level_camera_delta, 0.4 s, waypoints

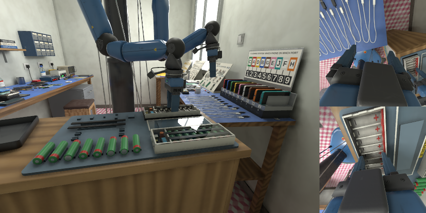R 54 200 567, 0 100 0, 20 0 -98, 52. L 289 94 805, 12 99 -9, -33 -4 -94, 94. Base. Camera 1102, 0 33 94, 100 -1 0

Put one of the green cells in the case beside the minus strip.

R488473477500500500519 L501500499500500500500 B500500500
